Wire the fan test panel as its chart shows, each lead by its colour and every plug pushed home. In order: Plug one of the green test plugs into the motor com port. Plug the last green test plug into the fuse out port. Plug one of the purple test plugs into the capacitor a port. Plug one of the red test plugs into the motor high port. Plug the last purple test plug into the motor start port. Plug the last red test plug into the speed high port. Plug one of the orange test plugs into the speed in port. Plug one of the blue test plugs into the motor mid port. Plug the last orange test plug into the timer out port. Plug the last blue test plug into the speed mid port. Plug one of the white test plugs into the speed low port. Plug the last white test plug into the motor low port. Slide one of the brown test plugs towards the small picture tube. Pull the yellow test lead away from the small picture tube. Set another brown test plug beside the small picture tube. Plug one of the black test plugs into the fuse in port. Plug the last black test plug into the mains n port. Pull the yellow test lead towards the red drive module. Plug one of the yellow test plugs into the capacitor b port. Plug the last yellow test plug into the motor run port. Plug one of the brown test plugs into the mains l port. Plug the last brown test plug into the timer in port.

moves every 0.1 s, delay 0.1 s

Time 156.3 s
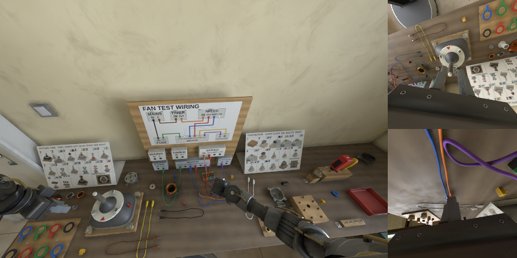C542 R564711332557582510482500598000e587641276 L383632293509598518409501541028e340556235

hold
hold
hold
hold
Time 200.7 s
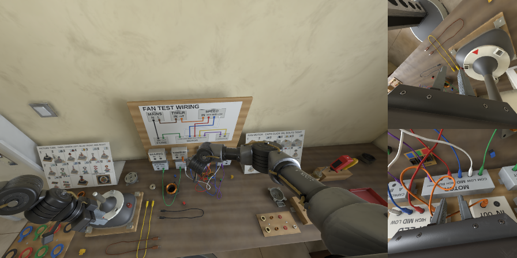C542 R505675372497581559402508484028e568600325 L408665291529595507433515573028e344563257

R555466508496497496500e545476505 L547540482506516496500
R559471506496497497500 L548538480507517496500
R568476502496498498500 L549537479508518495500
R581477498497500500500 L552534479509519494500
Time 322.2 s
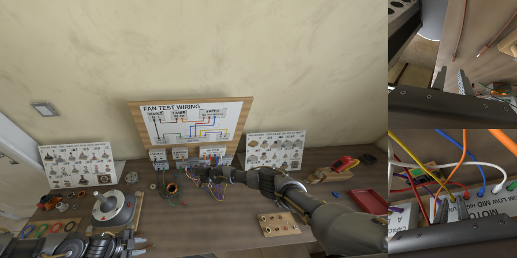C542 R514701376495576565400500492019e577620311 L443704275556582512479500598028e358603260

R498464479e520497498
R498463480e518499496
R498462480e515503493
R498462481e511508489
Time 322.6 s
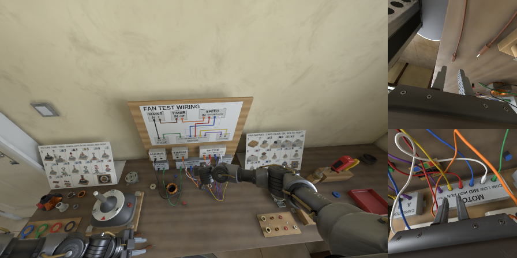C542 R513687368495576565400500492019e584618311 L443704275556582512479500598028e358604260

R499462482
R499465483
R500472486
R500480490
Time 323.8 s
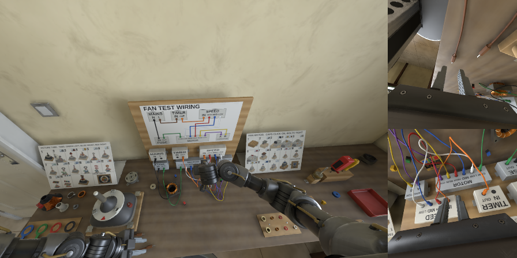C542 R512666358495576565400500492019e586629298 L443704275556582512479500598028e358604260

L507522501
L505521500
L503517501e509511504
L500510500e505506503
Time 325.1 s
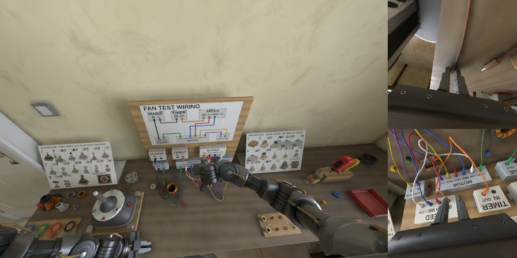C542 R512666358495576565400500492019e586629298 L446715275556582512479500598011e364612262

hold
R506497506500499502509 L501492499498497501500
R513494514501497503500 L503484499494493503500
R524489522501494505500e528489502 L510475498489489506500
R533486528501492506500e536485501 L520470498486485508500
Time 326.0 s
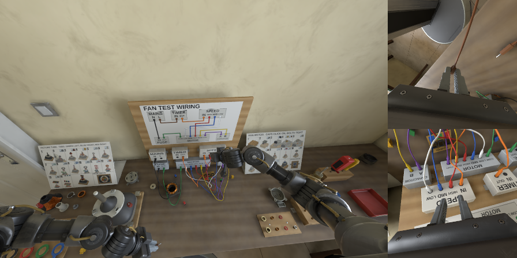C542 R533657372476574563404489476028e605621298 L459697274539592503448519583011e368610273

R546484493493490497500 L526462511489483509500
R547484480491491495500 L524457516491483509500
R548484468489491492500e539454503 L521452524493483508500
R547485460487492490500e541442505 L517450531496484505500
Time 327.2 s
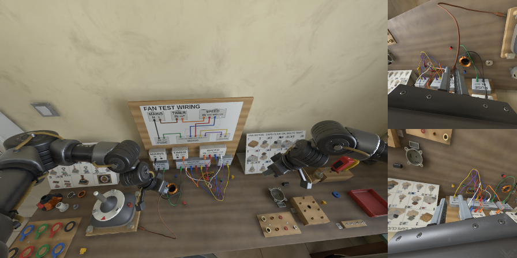C542 R588638329485596522413498450028e648566286 L465653321527595518409520535011e388575313

R538487459496496497500 L469502555513482507500
R531489466497497498500 L467504553515481508500
R524492474498498499500 L467507551516480508500
R516494483499499499500 L472510550517481507500
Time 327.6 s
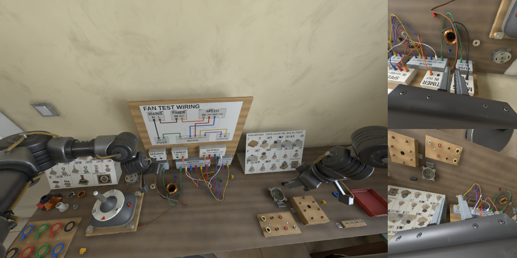C542 R602633314488598517415499447028e656559267 L453654344512591540401507513011e385575312

R511496490499499499500 L481514547515484506500e512512505
R506498495 L493517540511490504500e515511506
L503517530506494502500e516512506
L507514518
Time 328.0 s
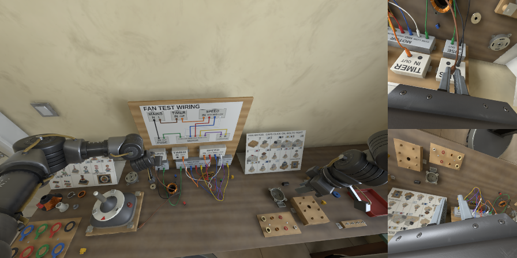C542 R606632309489598516416499446028e658557258 L446660361496583556400500494011e390579313

L507509511502499500500
L505506504
L502503501
L501501500
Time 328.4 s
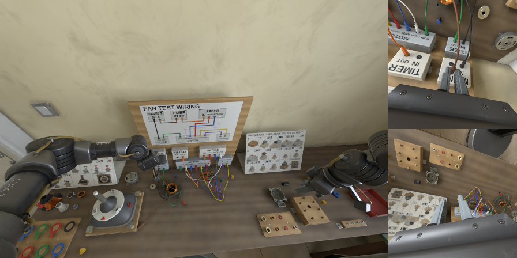C542 R606632310489598516416499446028e658556258 L448663366495582557400499492011e393582314

R500500500
hold
hold
L500503500
L500508501499501499500
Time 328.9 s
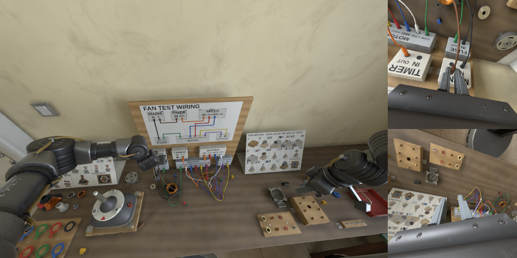C542 R606632310489598516416499446028e658557258 L449663366495582558400500492011e394582314

L499515501
L499519502
L499521503
L500518504
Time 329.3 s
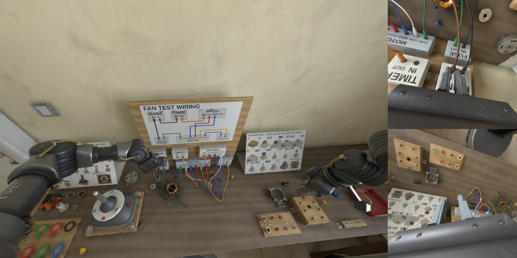C542 R606632310489598516416499446028e658556258 L449670367496582557400500493011e394585313

L500513505e504503501
L500506506
L499501508
L500500508
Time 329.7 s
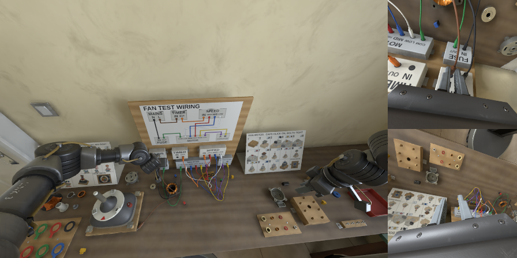C542 R606632310489598516416499446028e658557258 L448674369496582557400500493011e395587313

L499500510
L499500512
L499500516
L499500519
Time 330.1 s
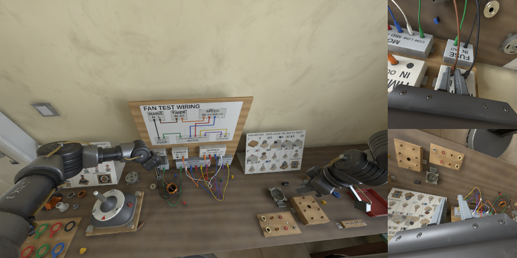C542 R606632310489598516416499446028e658557259 L448674373496583556400500493011e396587314

L498500517
R500501503 L499500516
hold
R500501503
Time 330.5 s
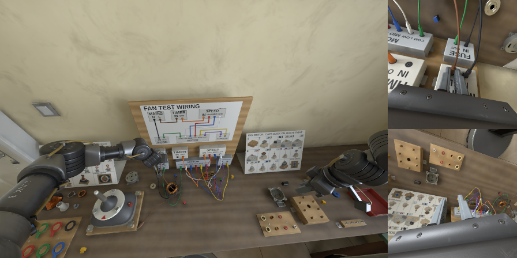C542 R606632310489598517416499446028e658557260 L448674375496584555400500493011e397587315

hold
L500499510
L500499505
L500499501
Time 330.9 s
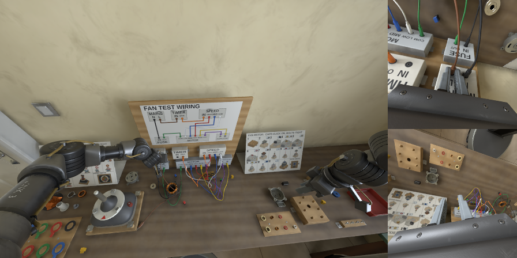C542 R607632310489598516416499446028e658557259 L448674375496584555400500493011e398587315

L500499499
L500499498502500500517
hold
hold
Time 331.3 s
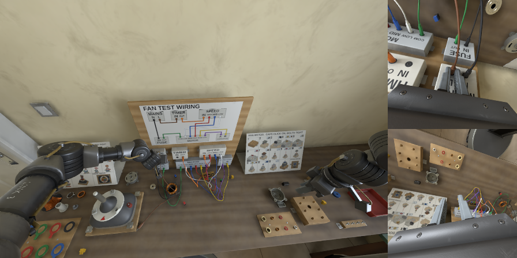C542 R607632309489598516416499446028e658556258 L448674373496582557400500493011e397587313

hold
L500500499
hold
hold
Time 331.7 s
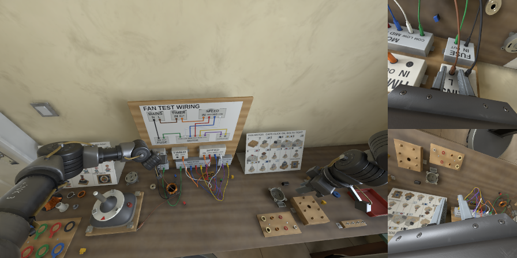C542 R607632309489598516416499446028e658556258 L448674373496582557400500493028e396588313

hold
L500494493e498494501
L501488485500501500490
L501481473498504502500
L500479463496509506500
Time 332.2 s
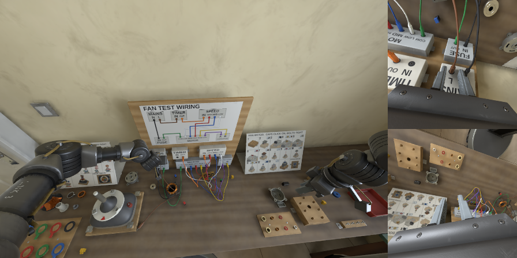C542 R607632309489598516416499446028e658556258 L448672370496582557400500494028e395586313

R499499500 L499481459493516510500e495483503
L498488458490522513500e499480506
L498494461489526514500
L497497464488527515500
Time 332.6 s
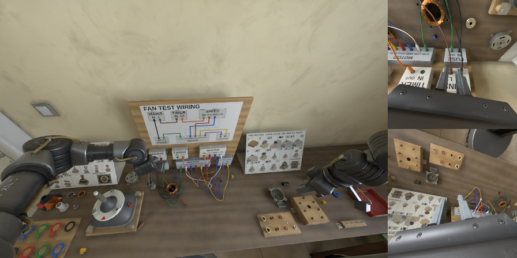C542 R606632310489598516416499446028e658557259 L448665355497586551402488514018e392580314

R500500500 L496499467488529515500
L496500469489530514500
L496502471489529512500
L496502473489530512500
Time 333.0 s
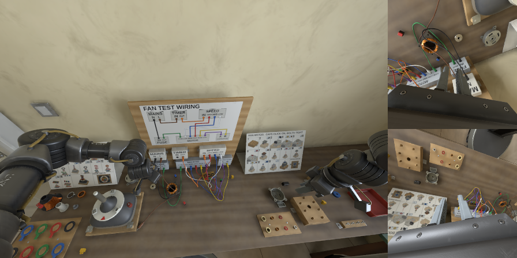C542 R606632309489598516416499446028e658556258 L447664341497592538419475554018e392575315

L497503476489530512500e508484508
L497504478490530511500e510482509
L496504480490531510500e509487506
L496505481489531510500e507493505
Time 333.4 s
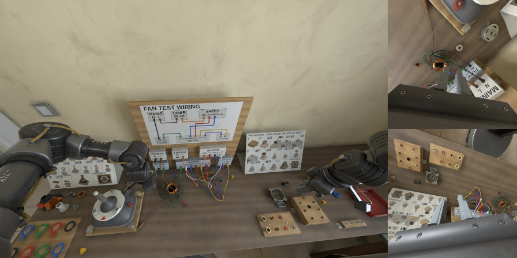C542 R607632309489598516416499446028e658557258 L445665331495596526453475585018e395570317

L495505483489531509500
L495506484489531509500
L495508486489531508500
L496508487489531507500
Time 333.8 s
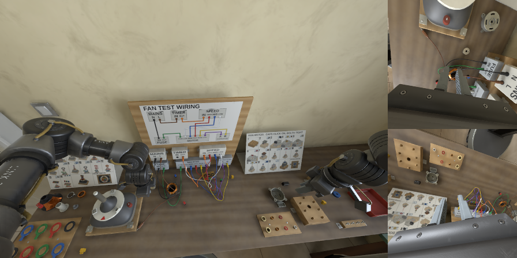C542 R606632310489598516416499446028e658556258 L443667324491599514498486599018e398569319

L496509488489531506500
L496510489488531506500
L495511490487531505500e513503504
L495512490487532504500e514503504
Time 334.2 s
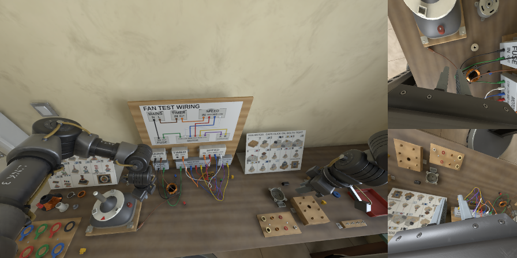C542 R606632309489598516416499446028e658556258 L442671319485599504541503591018e401570320

L496513491487532503500e514504504
L496514492486531503500
L496515492485530502500e512511502
L496516492484530501500e510515500
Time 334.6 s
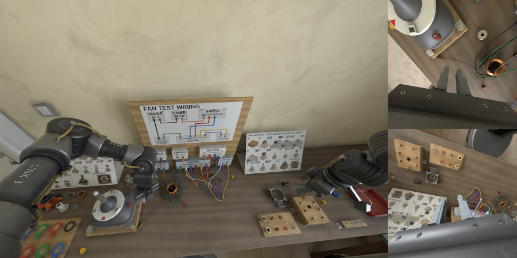C542 R606632309489598516416499446028e658556258 L440676315479598492575521562018e407572322

L497518492483530499500e514514501
L497519493483530498500
L497520493483529497500
L497521493482529496500
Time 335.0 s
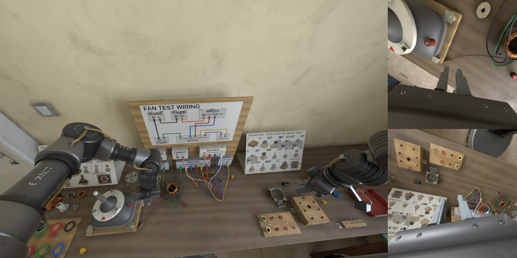C542 R606632309489598516416499446028e658556258 L439683312474594480593530520018e413577322

L497522493482528495500
L497523493481528494500
L497524493481527493500
L497525494482525493500
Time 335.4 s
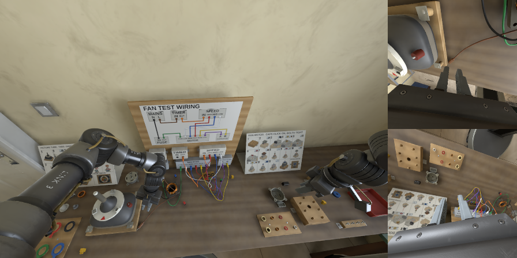C542 R606632309489598516416499446028e658556258 L437693309469589467594523474018e421584322

L498523495484521493500e521526492
L499521496487516494500e517527490
L499517497491511496500e514522491
L499514498495507497500
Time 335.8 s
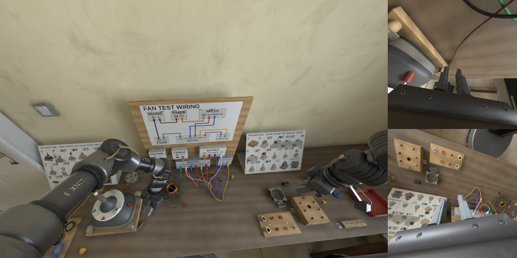C542 R606632309489598516416499446028e658556258 L436702307466583456583505444018e430594319

L499509499
L499505499
L500502500500500500500
L500500500
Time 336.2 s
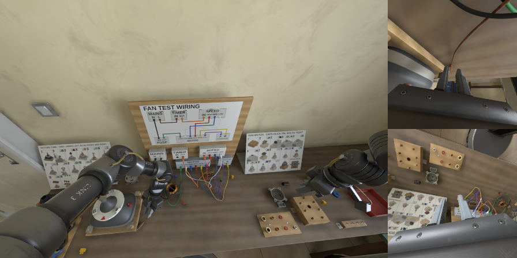C542 R606632309489598516416499446028e658556258 L436706306465582455579500439018e433598317

hold
hold
hold
L497502497
L494505493
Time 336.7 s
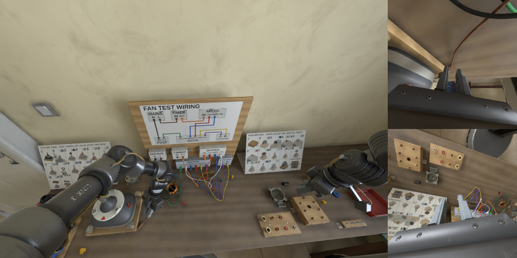C542 R606632309489598516416499446028e658556258 L436706306465582455579500439018e433598317

L490508487500499500500
L488511485500498500500e485511493
L487513484e484515491
L488514484e485516489
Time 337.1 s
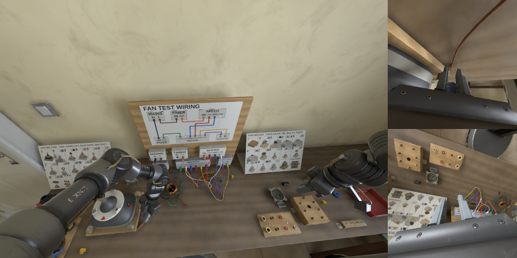C542 R606632309489598516416499446028e658557258 L432710301466582454580500440018e429601316

L491512488e490513491
L493510492
L497507496
L499504498
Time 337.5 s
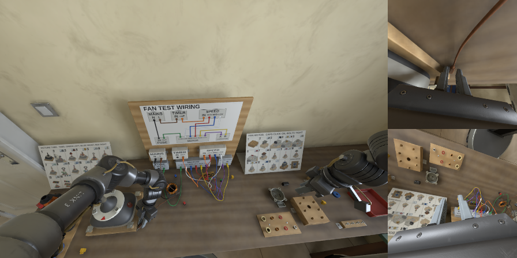C542 R606632309489598516416499446028e658557258 L429715297466582454580500440018e425607312

hold
hold
L499500500500499500482
hold
hold
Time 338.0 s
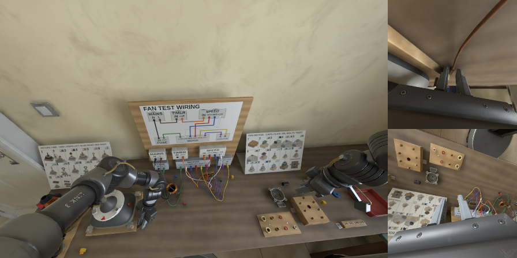C542 R606632309489598516416499446028e658557258 L429716297466582454580500440018e425607312

hold
L500500500
hold
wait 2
L501495500503497500500
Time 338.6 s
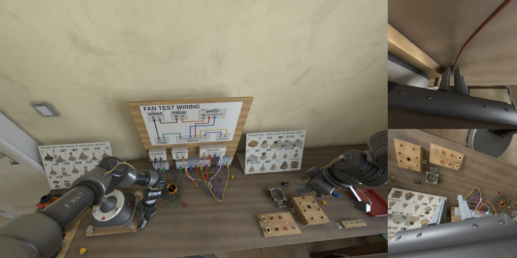C542 R606632309489598516416499446028e658557258 L428716297466582454581500441011e425607312

L502490501506493501500
L505483502511487501500
L509478502515481500500
L516475503517477499500
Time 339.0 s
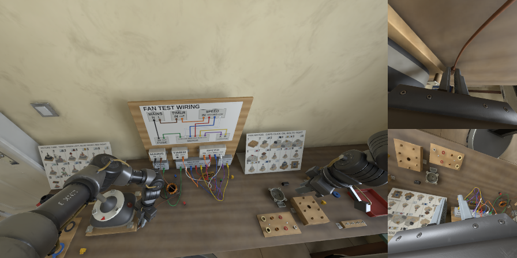C542 R606632309489598516416499446028e658557258 L429712297469585458586506449011e418604313

L522475504518474499500
L527476504517473498500
L529475503516472497500
L529476501515472496500
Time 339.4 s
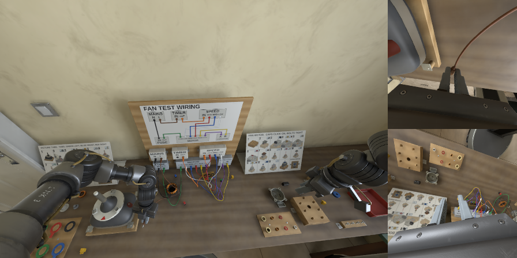C542 R607632309489598516416499446028e658557258 L438702299483595472598513484011e404597312

L528475500514471495500
L528474499513471493500e487493498
L527473500511470493500
L528472501510470492500
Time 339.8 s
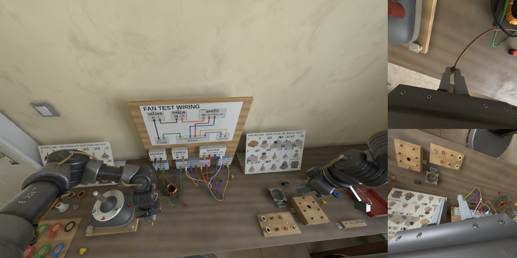C542 R606632309489598516416499446028e658557258 L449691299498599488597505526011e397594311

L528472502508470492500
L527472503507470492500
L527472504506469491500
L526472506504469491500
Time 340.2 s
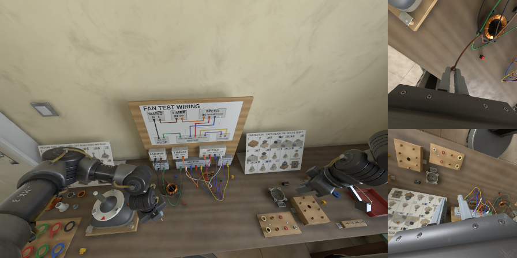C542 R606632309489598516416499446028e658556258 L461679300511599503577489563011e396592312

L526472508503469491500
L525472511502469490500e518483514
L524473514501469489500e518474516
L521474517500470489500e515472515
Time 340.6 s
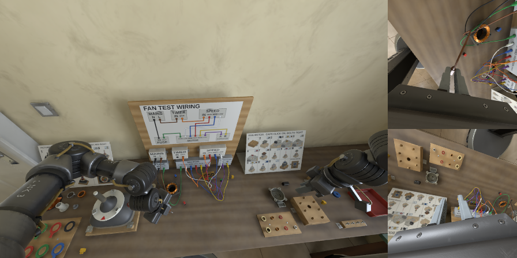C542 R606632309489598516416499446028e658556258 L471668303520597515541477589011e402588316

L520475520500470489500
L518477523499470488500
L515479527498470488500
L512482531498470488500
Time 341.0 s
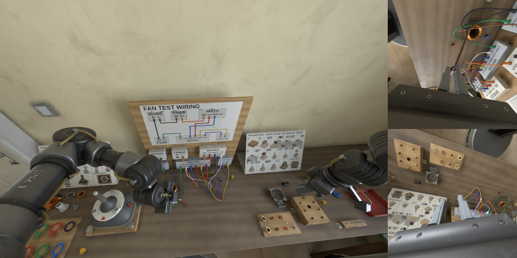C542 R606632309489598516416499446028e658556258 L479659310526593524502474597011e408578321

L509485533498470489500
L505489536499470491500
L501493538499470492500
L498499538499470493500e506494503
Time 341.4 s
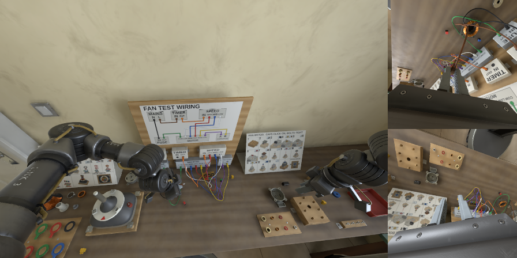C542 R606632309489598516416499446028e658556258 L484651324528590535453481586011e409575322

L494504539499470494500e508497502
L493508539499470495500e510503502
L492512539500471496500
L491516538502471496500
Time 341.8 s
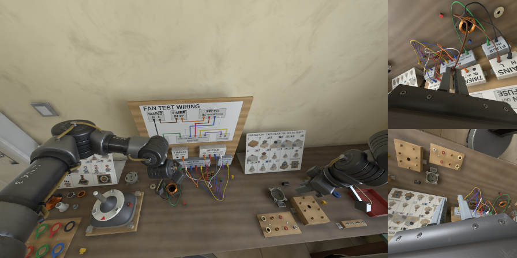C542 R606632309489598516416499446028e658556258 L482652340519588543420488559011e411574323

L491518538503472495500
L491519536504472494500
L491517534504474494500
L492513529504478495500
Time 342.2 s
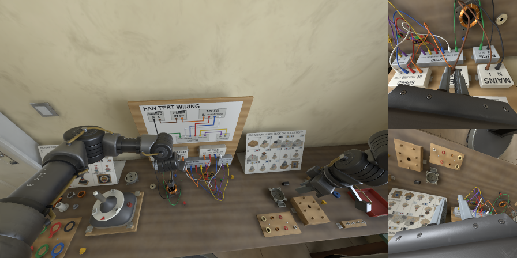C542 R606632309489598516416499446028e658556258 L479659356506586551403493522011e416580322

L492506524504482496500
L494499515503488497500
L495493509502493498500
L496493504
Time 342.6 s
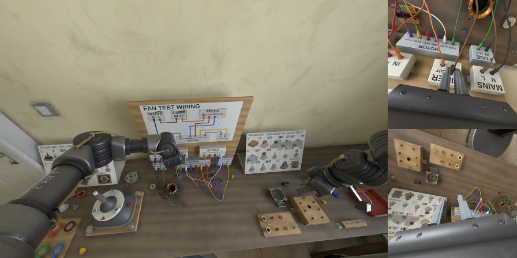C542 R606632309489598516416499446028e658556258 L476662366497584555400499496011e419584322

L497495502
hold
L500500500500499500500
hold
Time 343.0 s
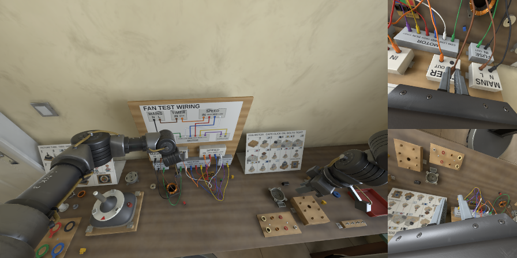C542 R606632309489598516416499446028e658556258 L475660367496583556400500493011e418583322

hold
L500499500
L500502500501500500500
L500508500502499500500
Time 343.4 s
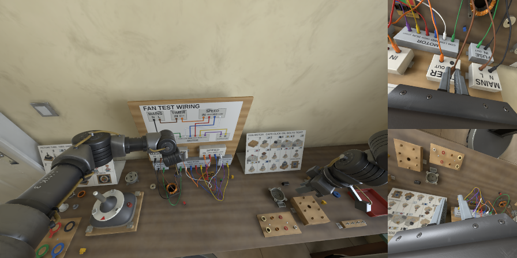C542 R606632309489598516416499446028e658556258 L475661367496583555400500492011e419583322

L500515501502499500500
L500521502503499500500e499521492
L499524503e497527488
L498525503501499500500e496527488
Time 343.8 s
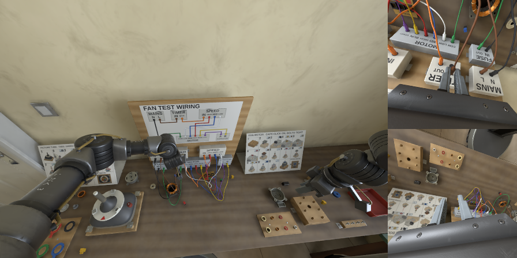C542 R606632309489598516416499446028e658556258 L475664368495582557400500491011e419588320

L498519505e497518491
L498512505501500500500
L499504507
L500501507
